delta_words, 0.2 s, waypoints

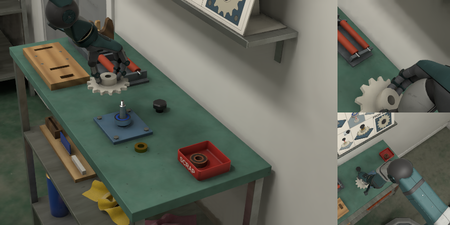R -135 673 1291, 2 100 2, 83 -3 56, 35, tips 15 23 124, 24 73 125, 6 73 125. Camera 789, 2 52 86, 100 -3 0

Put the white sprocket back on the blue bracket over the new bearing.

R right 29 near 42 cw 5 close 14t503531490i498483495m500484494
